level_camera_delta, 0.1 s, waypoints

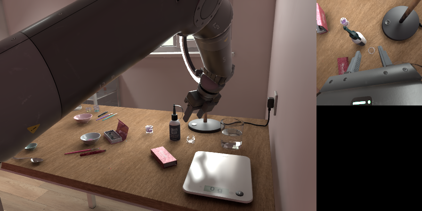R 114 286 800, -27 82 50, 88 -1 48, 52. Camera 393, -1 29 96, 100 4 0

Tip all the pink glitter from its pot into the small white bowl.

R502468496500500500500
